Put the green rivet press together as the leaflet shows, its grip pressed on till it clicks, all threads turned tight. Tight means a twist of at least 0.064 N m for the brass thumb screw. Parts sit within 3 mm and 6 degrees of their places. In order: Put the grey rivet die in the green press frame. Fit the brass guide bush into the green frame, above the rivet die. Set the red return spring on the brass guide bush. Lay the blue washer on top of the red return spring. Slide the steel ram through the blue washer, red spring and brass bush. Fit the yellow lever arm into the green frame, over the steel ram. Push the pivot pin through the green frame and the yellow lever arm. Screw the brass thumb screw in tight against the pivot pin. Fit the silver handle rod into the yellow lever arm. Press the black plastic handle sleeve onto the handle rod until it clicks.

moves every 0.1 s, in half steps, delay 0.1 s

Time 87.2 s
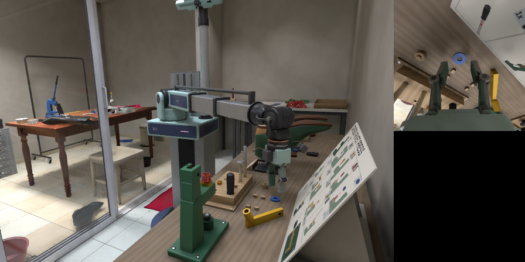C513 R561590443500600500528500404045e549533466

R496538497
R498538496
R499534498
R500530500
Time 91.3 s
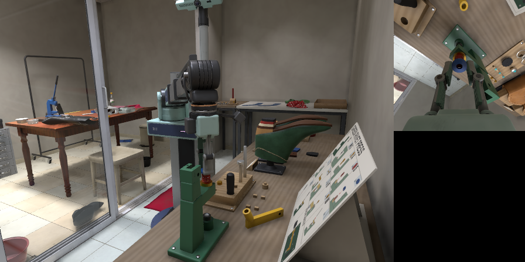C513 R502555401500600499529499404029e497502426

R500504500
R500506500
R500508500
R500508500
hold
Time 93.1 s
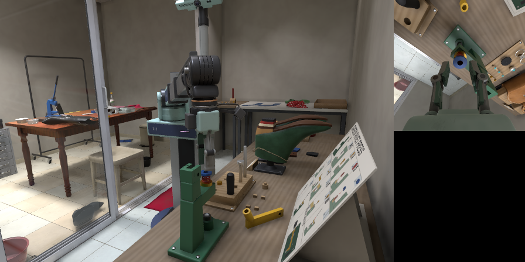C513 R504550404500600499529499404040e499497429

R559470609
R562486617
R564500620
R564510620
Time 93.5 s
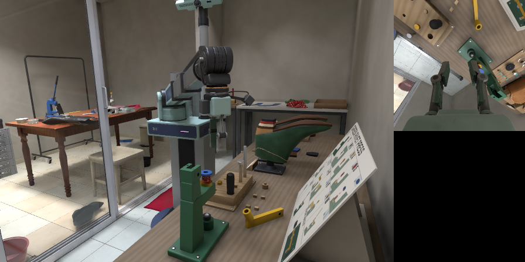C513 R514546423500600499529499404040e508494447

R564518620502500499500
R565526618
R564532616
R563542614
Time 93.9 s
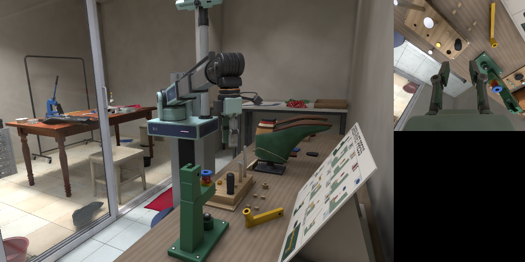C513 R526551446500600499529499404040e517498467

R559554609
R548560592
R534560563503500501500
R519548535
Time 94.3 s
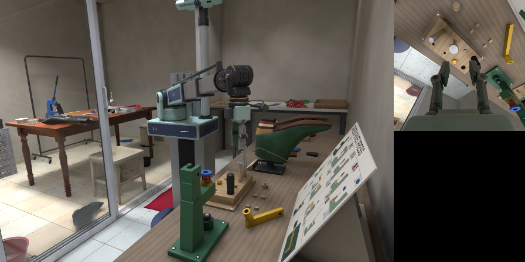C513 R533559460500600500529500404040e524506482

R510530515
hold
hold
hold
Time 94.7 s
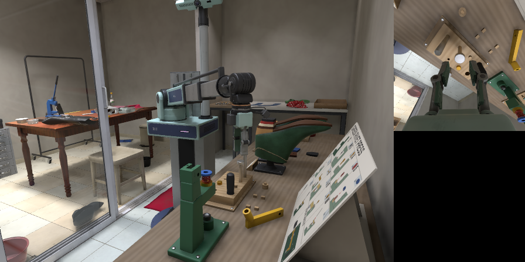C513 R535563461500600501529501404040e525509484

R499514498499500498500
R499528498
R499538498
R499538498
R500534500
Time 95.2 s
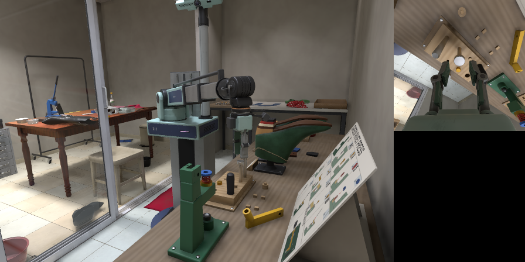C513 R535568461500600500529500404040e525514484

R500528500
R500518500
R500510500
hold
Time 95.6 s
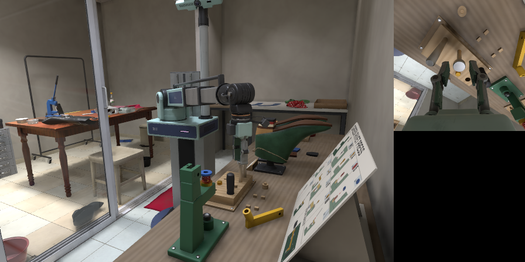C513 R535572461500600500529500404040e525517484

hold
hold
R500500500500502500460
hold
hold
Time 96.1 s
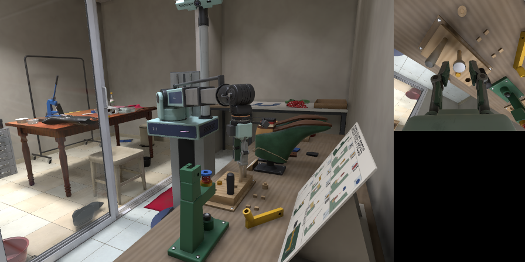C513 R535572461500600500528500404040e525517484

hold
hold
hold
R500496500
R500482500
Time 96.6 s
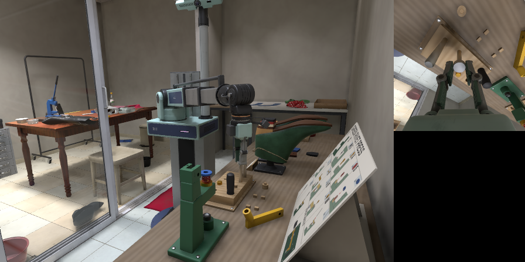C513 R535572461500600500528500404024e525517484

R500462500
R500444500
R497434495
R486420476
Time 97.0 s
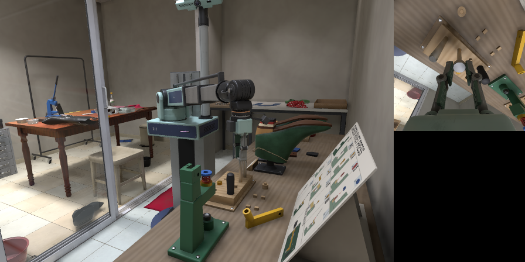C513 R535564461500600500528500404024e525511484

R473410453
R462404429
R455408415
R449414407
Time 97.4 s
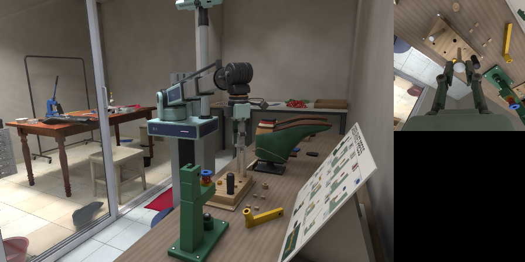C513 R530551453501600500528500404024e520497474

R447420401498500501500
R443424399
R443428394
R441434393
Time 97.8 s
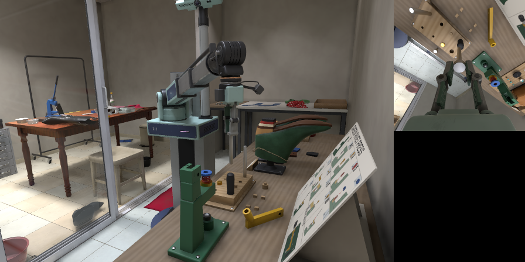C513 R520536434500600500528500404024e513485457

R441440391
R440446387
R440452387
R439472390
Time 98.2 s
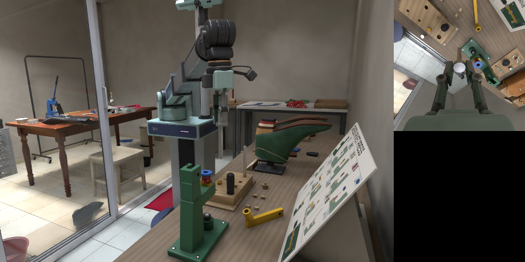C513 R511527417500600500528500404024e504476439

R443494399
R459516428
R479530461
R494524487
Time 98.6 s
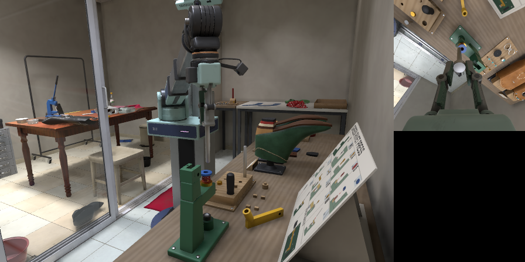C513 R502527402500600500528500404024e498476425

R499514498
hold
hold
hold
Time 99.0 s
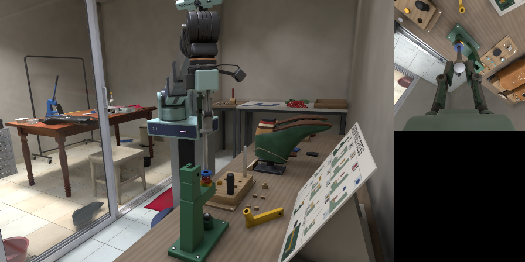C513 R502529401500600499528499404024e498478425

R500506500
R503512501
R503516501
R503516501
R500512500
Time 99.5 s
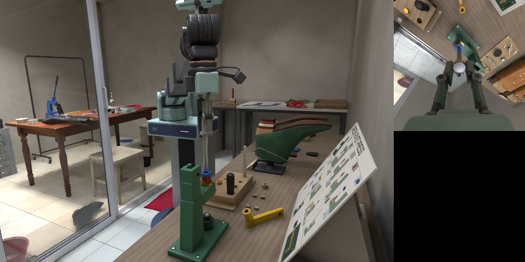C513 R502531401500600500528500404024e498480425

hold
hold
hold
R500508500
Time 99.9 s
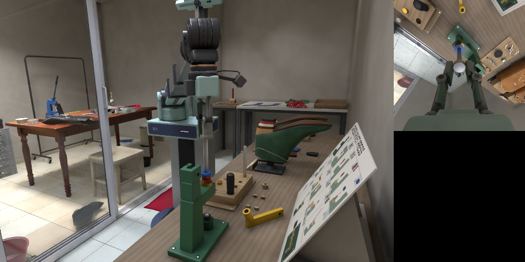C513 R502533401500600500528499404024e498481425

R500520500
R500528500
R500528500
R500524500
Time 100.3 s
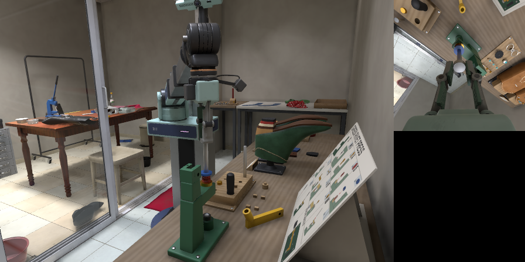C513 R502536401500600499528499404024e498485425

R500518500
R500512500
hold
hold
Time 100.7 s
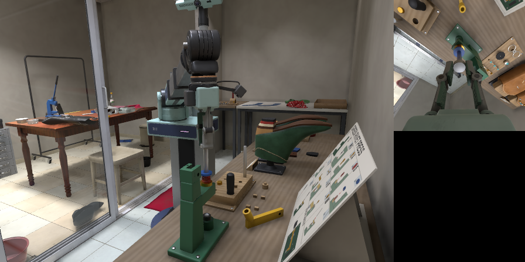C513 R502539401500600500528499404024e498487425

hold
R500518500
R500538500
R500556500
R500560500
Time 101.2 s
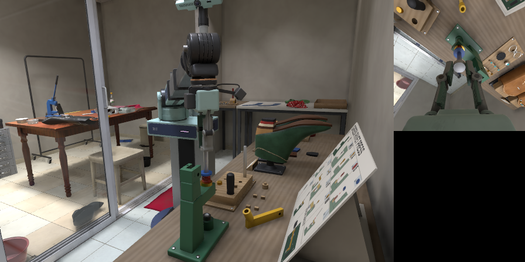C513 R502544401500600499528499404024e498492425

R500558500
R500552500
R500542500
R500532500
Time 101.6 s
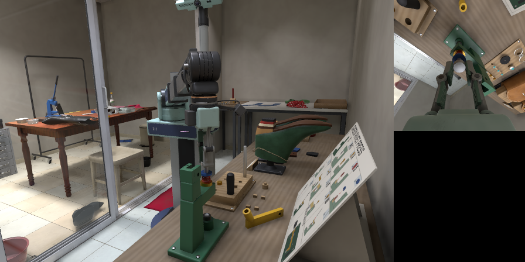C513 R502552401500600499528499404024e498500426

R500518500
hold
hold
R500502500500500500511
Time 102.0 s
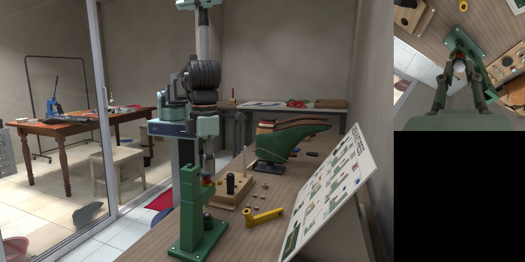C513 R502555401500600499528499404024e498502426

hold
hold
hold
R500488500
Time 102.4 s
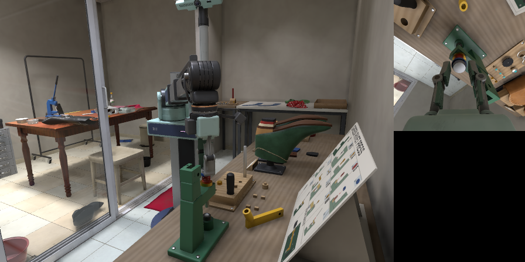C513 R502556401500600499528499404036e498502426

R500470500
R520462506500496500500
R553472515500494500500
R585502521500490500500
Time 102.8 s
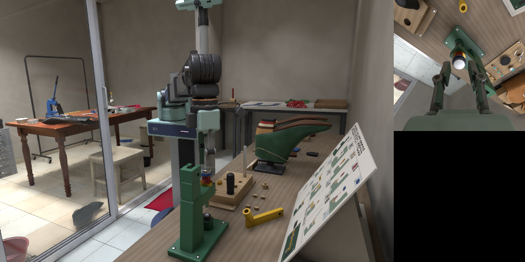C513 R505551402500600499529499404036e500498426

R601534525500490500500
R602562525500490500500
R600578524502490499500
R595586523502490499500
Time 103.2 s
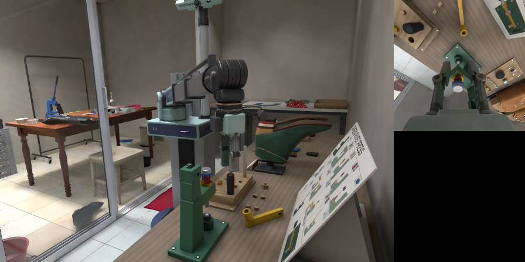C513 R522559406500600500535499406036e516505430

R590590522500488500500
R583596521500488500500
R575602518500488500500
R558596515500490500500
